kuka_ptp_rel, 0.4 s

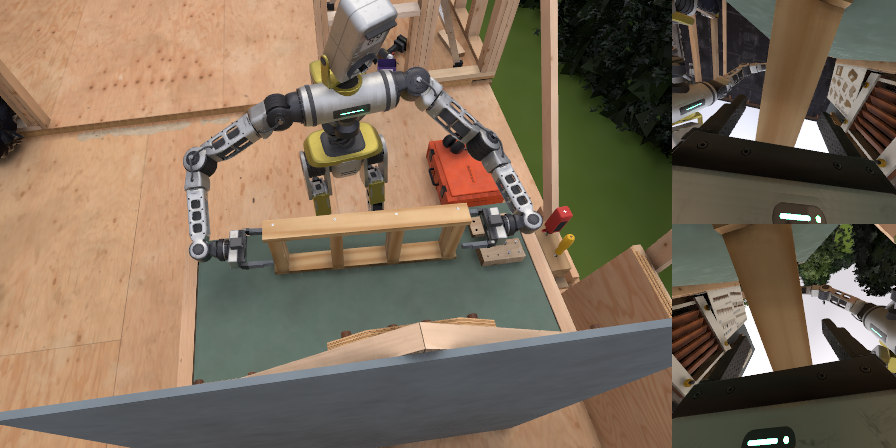R joints 12 70 -26 75 162 -86 73, 394 -341 152, 16 98 -5, -99 17 0, 100. L joints 55 41 -54 40 148 -105 76, 493 248 153, -17 -98 -5, 99 -17 0, 100. Torso joints 467. Base. Camera 1069 -250 1317, -51 9 -85, 24 97 -4

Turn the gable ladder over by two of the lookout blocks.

R: PTP_REL {A1 -2.89, A2 -6.63, A3 6.08, A4 3.30, A5 -5.09, A6 2.88, A7 2.96}
L: PTP_REL {A1 -5.77, A2 -1.28, A3 5.40, A4 7.51, A5 -1.54, A6 5.28, A7 2.12}
SET_torso({t1 -1.0})
